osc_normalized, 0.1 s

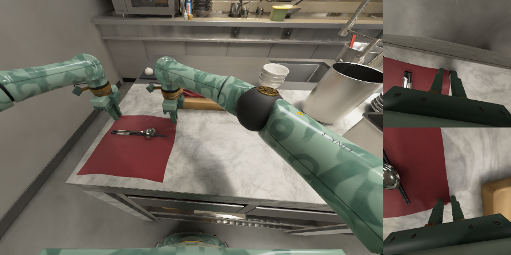R 558 75 13, 0 1 -100, 99 -10 0, 19. L 578 332 13, 1 0 -100, 99 -10 1, 18. Base. Head 0 49. Camera 153 0 417, 66 0 -75, 0 -100 0

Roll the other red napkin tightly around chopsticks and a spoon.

[-0.008, 0.000, 0.000, 0.000, 0.000, 0.000, 0.73, -0.011, 0.000, 0.000, 0.000, 0.000, 0.000, 0.74, 0.000, 0.000, 0.000, 0.000, 0.000]
